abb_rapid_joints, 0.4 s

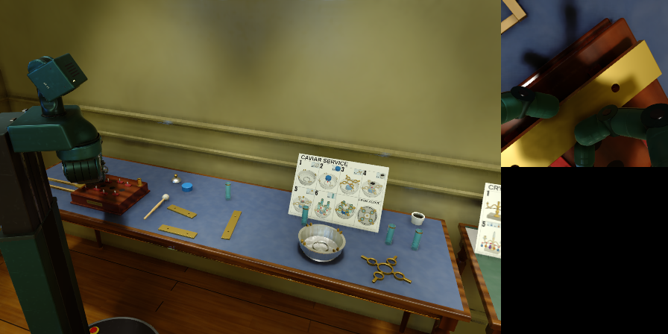R joints -100 54 55 28 -85 103, -53 617 97, 15 27 -95, 99 -10 12, 23, tips 0 -33 138, 1 0 126, -22 13 137. Torso joints 594. Base. Camera 408 -1104 956, 18 88 -44, 98 -19 3
MoveAbsJ [-100.1,53.8,54.9,27.8,-85.4,102.7], vmax, fine, tool0;
g_MoveTo 22.7;
Set_thumb [0.0,-32.9,138.4];
Set_index [0.8,0.4,126.0];
Set_middle [-21.9,12.6,136.8];
Set_torso [593.8];
Set_base [0.0,0.0,0.0];

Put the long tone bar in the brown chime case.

MoveAbsJ [-100.1,53.2,54.0,28.0,-84.2,102.0], vmax, fine, tool0;
g_MoveTo 7.9;
Set_thumb [0.0,-14.1,127.0];
Set_index [0.7,0.4,126.0];
Set_middle [-7.9,-7.4,119.9];
